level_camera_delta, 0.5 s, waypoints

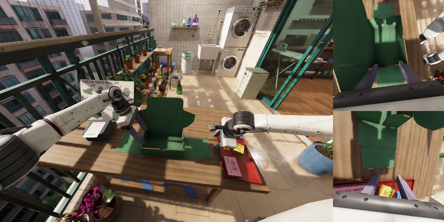R 269 503 375, 2 93 37, 20 -37 91, 59. L -122 460 385, 36 93 -1, -3 0 -100, 76. Base. Head -18 38. Camera 1363, 0 61 79, 100 0 0

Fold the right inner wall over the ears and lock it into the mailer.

R485515498500500500500 L497521497500500502501 B500500500 E501500
